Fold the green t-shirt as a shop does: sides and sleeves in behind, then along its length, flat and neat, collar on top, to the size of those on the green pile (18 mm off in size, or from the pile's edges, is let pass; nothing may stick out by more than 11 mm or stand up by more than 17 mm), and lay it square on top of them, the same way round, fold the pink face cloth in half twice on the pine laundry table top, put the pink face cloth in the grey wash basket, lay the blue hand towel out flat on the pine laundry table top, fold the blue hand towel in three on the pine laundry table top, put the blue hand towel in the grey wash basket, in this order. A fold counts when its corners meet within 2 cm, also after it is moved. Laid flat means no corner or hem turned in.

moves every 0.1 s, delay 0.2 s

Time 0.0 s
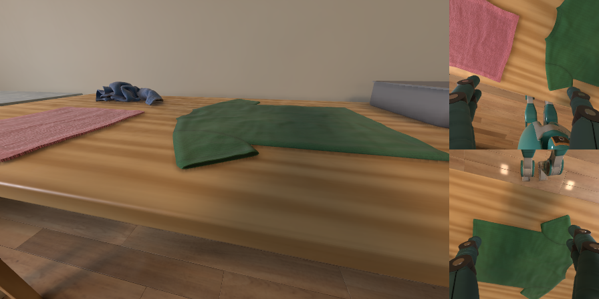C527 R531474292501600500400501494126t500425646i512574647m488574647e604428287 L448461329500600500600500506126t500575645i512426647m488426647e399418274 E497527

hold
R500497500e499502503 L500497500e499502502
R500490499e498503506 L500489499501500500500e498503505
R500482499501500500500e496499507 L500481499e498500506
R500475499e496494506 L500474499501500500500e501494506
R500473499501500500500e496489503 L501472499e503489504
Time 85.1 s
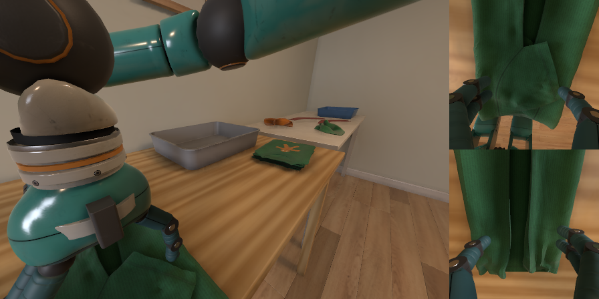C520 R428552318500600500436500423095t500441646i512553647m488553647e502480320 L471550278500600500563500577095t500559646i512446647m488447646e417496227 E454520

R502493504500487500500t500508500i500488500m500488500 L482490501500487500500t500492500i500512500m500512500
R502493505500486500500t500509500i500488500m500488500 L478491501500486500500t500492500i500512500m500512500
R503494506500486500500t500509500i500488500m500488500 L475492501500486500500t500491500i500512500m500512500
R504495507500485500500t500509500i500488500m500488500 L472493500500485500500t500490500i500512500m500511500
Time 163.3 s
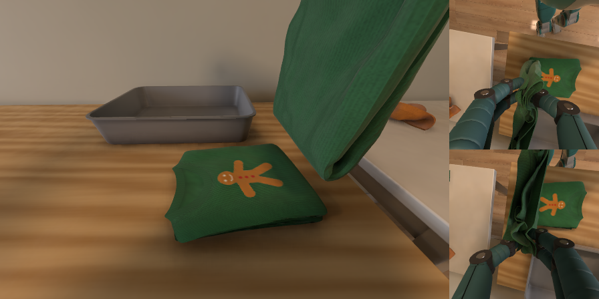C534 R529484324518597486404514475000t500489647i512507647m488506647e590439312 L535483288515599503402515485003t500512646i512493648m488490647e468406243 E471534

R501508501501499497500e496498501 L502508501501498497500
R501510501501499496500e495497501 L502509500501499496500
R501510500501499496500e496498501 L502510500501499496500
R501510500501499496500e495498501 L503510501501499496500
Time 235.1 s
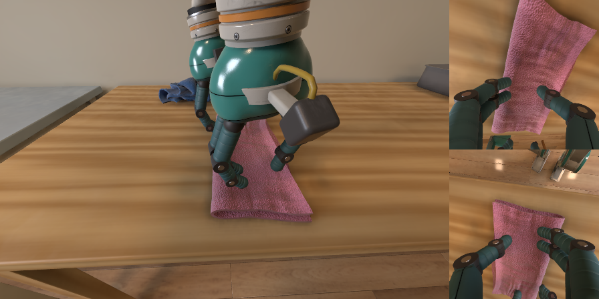C539 R514539288512599505405513471037t500472646i512527646m488527647e575449275 L502541324520598496593482531038t500528646i512473646m488473647e427449305 E514539

R527495524497482503500 L494497517498483502500
R525496525497483503500 L493498517498484502500
R519497525497483504500 L494499517499484502500
R514498526497482504500e508504497 L495499516499483502500
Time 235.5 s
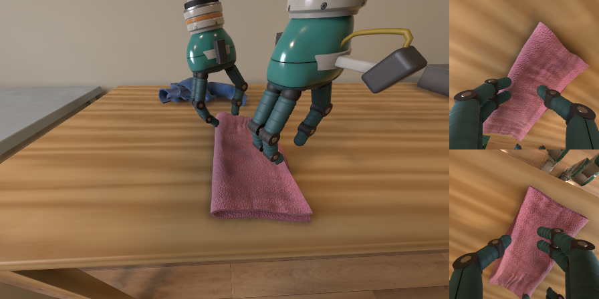C539 R526537299505600503415505447038t500472646i512527646m488527647e587449270 L499539331518598498583486554038t500528646i512473646m488473647e427448305 E514539

R507499525499482503500 L496499515499483502500
R502500525500482502500 L496499514498483502500
R500501525501482502500 L498500512498483502500
R500501525501482502500 L499500511498483502500
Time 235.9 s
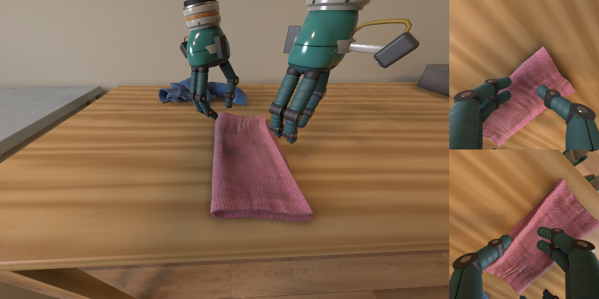C539 R530536311499600500435499424038t500472646i512527646m488527647e589452270 L497539339515599500564490576038t500528646i512473646m488473647e429448306 E514539

R500502527501483501500 L500500509499484501500
R499503528501483501500 L500501508499483501500
R499503529502482502500 L500502508498482501500
R500503530502482502500e484509506 L500502508498483501500e509499500
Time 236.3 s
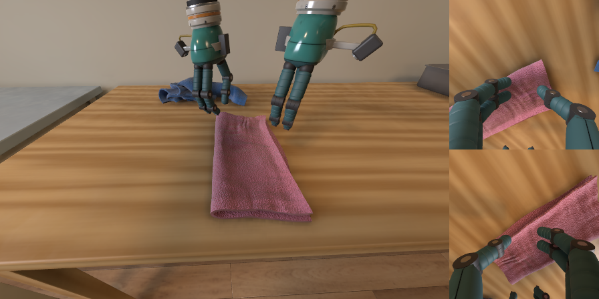C539 R529537322496600500454498411038t500472646i512527646m488527647e584457273 L496539342513599501545493589038t500528646i512473646m488473647e432449306 E514539

R500504530501482502500 L500503507498483501500
R499504531501482502500 L501503507498483501500
R499507530501484501500 L500505505498484501500
R499506529502485501500 L501503504498486500500
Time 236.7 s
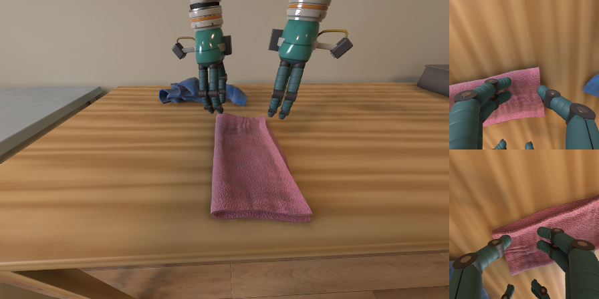C539 R529539335492600500480498402038t500472646i512527646m488527647e575463276 L497541346511599501520497598038t500528646i512473646m488473647e436449306 E514539

R499504524502487501500 L501502503499488500500
R500504520501490501500 L501503502499490501500
R500504516501493501500 L501502502499492501500
R500504512501495500500 L500502501499494500500
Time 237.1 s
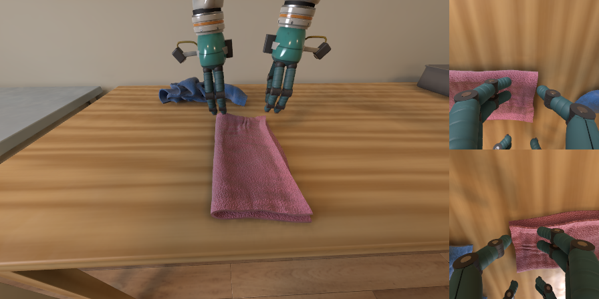C539 R528542346490599499501499400038t500472646i512527646m488527647e562469278 L497542347510599501499499600038t500528646i512473646m488473647e438450306 E514539

R501502506501497500500
hold
hold
hold
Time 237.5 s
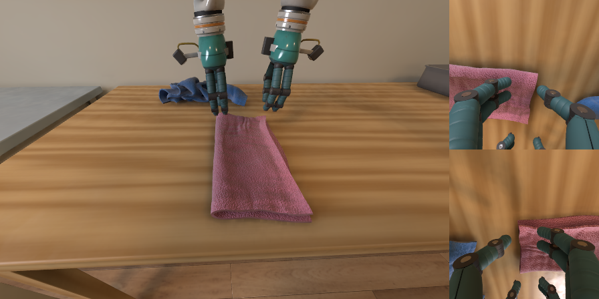C539 R528543349489599499505500400038t500472646i512527646m488527647e555471278 L497542347511599500495500600038t500528646i512473646m488473647e438450306 E514539

hold
hold
R501499500 L501500500 B500499501
R502499499500501500500 L502500500500501500500 B501498504
R504500498 L504500500500502500500 B501497507
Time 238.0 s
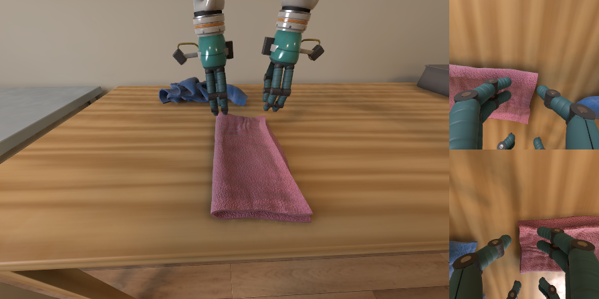C539 R528543349489599499504500400038t500472646i512527646m488527647e556471278 L497542347511599500496500600038t500528646i512473646m488473647e438450306 E514539

R505501498500502500500 L505500500500502500500 B501495509
R506501497500503500500 L506500499500502500500 B502494511
R507500495500503500500 L508500499500503500500 B502493514
R508500495500503500500 L508501499500503500500 B503491516
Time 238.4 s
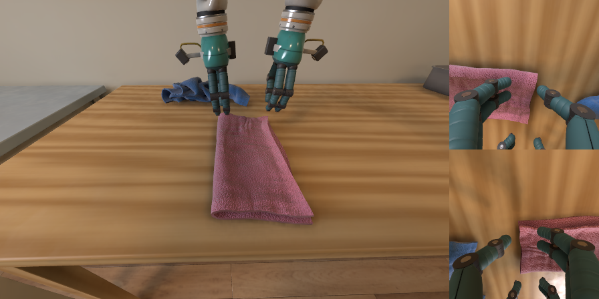C539 R530543348490599500501500400038t500472646i512527646m488527647e561471278 L499542347511599500498500600038t500528646i512473646m488473647e440451307 E514539

R508500495500503500500 L508501499500503500500 B503490518
R509500494500504500500 L510499499500504500500 B503490520
R510500493500504500500e517494497 L510500498500505500500 B503489521
R510500493500504500500e517493497 L510500497500504500500 B504489521
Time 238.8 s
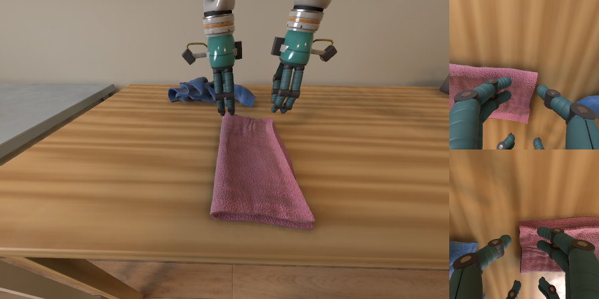C539 R534543345490599501495500400038t500472646i512527646m488527647e568469276 L503542347511599499505500600038t500528646i512473646m488473647e443452307 E514539

R510500493500505500500 L511500497500504500500 B504489522
R510501492499505500500 L511501498500505500500 B504488523
R510499493500504500500 L510500498500505500500 B504488523
R510499492500504501500 L511500497500504500500 B504488523
